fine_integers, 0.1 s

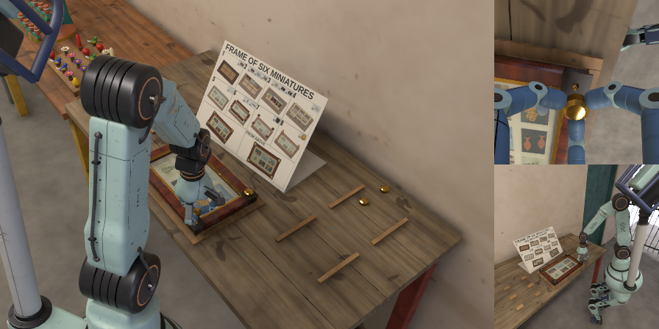R 285 19 76, 0 0 -100, -67 74 0, 20, tips 0 -19 132, 16 8 132, -15 8 132. Base. Camera -453 -441 1075, 67 29 -69, 41 -91 1
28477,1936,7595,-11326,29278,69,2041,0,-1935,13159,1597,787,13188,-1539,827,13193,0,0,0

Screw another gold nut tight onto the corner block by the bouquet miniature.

28476,1936,5995,-11304,29286,67,569,0,-1542,12956,1055,570,12926,-991,547,12892,-1,1,0
